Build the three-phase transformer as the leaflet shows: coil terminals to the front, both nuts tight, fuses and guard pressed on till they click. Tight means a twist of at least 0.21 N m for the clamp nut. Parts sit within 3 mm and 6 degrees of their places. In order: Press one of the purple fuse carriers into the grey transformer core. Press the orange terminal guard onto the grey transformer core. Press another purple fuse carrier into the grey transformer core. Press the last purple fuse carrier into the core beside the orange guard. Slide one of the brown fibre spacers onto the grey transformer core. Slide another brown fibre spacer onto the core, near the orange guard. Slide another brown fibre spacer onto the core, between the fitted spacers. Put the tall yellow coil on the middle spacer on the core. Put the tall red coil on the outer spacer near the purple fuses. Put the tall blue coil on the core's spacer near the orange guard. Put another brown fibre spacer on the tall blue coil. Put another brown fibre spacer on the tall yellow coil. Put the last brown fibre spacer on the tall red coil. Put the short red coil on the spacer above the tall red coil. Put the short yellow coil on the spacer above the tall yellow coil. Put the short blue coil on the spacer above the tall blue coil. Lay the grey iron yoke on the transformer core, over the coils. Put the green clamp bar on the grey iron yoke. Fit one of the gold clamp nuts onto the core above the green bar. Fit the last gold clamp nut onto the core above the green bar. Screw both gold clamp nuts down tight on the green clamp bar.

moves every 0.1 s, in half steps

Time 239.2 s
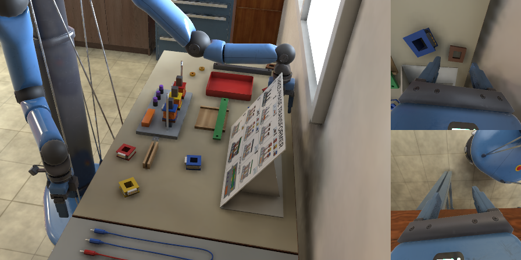C538 R405746458500600500501500600075e364681527 L589709553506600494597493478071e507652577

L520524494
L511512497
hold
hold
L499510499
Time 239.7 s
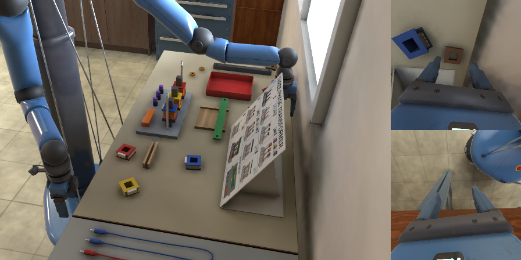C538 R405746458500600500501500600075e364681527 L592711553507600494597491478071e510649577

L497524500
L496540499
L496546499
L496540499
L497528500500500500460
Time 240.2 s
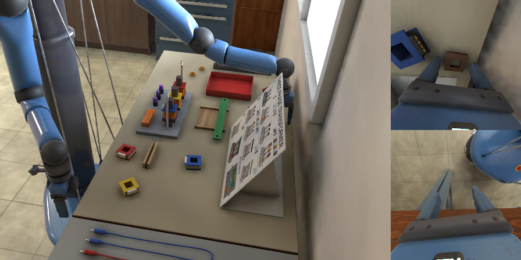C538 R405746458500600500501500600075e364681527 L590722553507600494597492478071e510648576

L499516499500500500460
L501506499501500499460
hold
L500498500500500500460
L499498501500500500490
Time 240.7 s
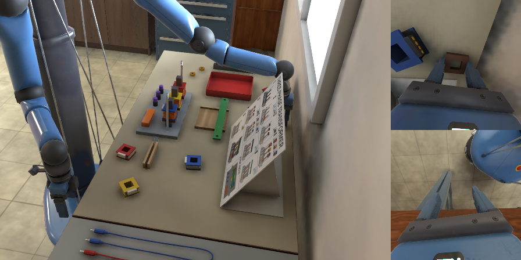C538 R405746458500600500501500600075e364681527 L591723552508600495597492478049e511647576

L499500501500500500490
L500500500500500500490
hold
hold
hold
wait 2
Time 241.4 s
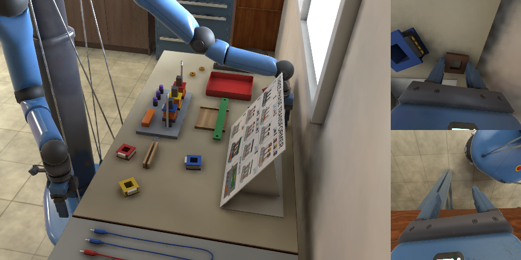C538 R405746458500600500501500600075e364681527 L591723552508600495597491478049e511647576

L499486501499500501500
L496470501
L496460501
L490456501
L473460504500500497500
